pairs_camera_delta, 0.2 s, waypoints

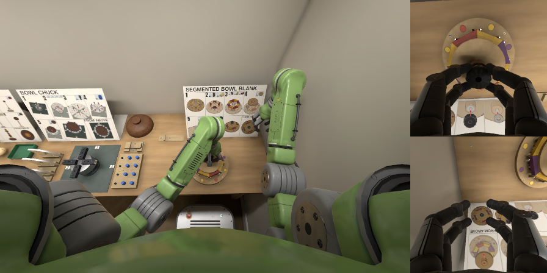R 265 -46 695, 0 50 87, -100 0 0, 27, tips 18 -22 147, 18 21 147, -18 21 147, -18 -21 146. L 18 97 721, 0 49 87, -100 -4 2, 20, tips 19 18 145, 18 -19 145, -18 -18 145, -18 18 145. Base. Head 0 60. Camera 793, 0 -49 -87

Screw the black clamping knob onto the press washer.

R: position x=-1 y=+0 z=+0 rotation rx=+0.0 ry=-0.4 rz=-0.8 grip=+1 thumb thumb_x=+0 thumb_y=+1 thumb_z=+0 index index_x=+0 index_y=+0 index_z=+0 middle middle_x=+0 middle_y=-1 middle_z=+0 ring ring_x=+0 ring_y=+0 ring_z=+0 | L: position x=+0 y=-1 z=-1 rotation rx=+0.4 ry=+25.6 rz=+45.0 grip=-15 thumb thumb_x=-1 thumb_y=-22 thumb_z=-10 index index_x=+1 index_y=+32 index_z=-17 middle middle_x=+1 middle_y=+31 middle_z=-16 ring ring_x=+1 ring_y=-31 ring_z=-16 | base forward=+0 left=+0 turn_left=+0.0
